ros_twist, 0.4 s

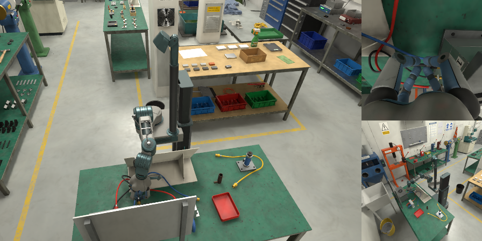R 221 636 120, 18 5 -98, 67 72 16, 15, tips 0 -17 156, 18 0 156, 0 17 156, -14 0 155. Base. Camera 194 1364 1271, -19 -73 -66, -98 22 4

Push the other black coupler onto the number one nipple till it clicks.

twist: {linear: {x: -0.002, y: 0.022, z: -0.001}, angular: {x: 0.00, y: 0.00, z: 0.00}}
gripper: {position: 0.000}
thumb: {thumb_x: 0.000, thumb_y: 0.000, thumb_z: 0.000}
index: {index_x: 0.000, index_y: 0.000, index_z: 0.000}
middle: {middle_x: 0.000, middle_y: 0.000, middle_z: 0.000}
ring: {ring_x: 0.000, ring_y: 0.000, ring_z: 0.000}
cmd_vel: {linear: {x: 0.000, y: 0.000}, angular: {z: 0.000}}
